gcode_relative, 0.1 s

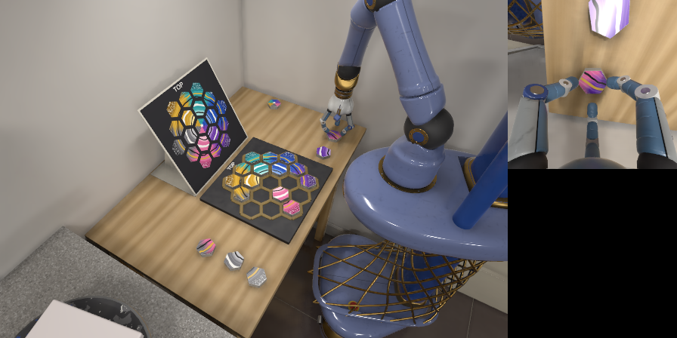R 249 -282 49, 0 1 -100, 78 -63 -1, 49, tips 0 -32 146, 28 16 146, -28 16 147. Base. Camera 374 728 892, 12 -66 -74, -99 -17 -1

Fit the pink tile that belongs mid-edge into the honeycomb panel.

G91 G1 X0.2 Y-1.0 Z-6.0 A0.0 B0.0 C0.0 S48.9
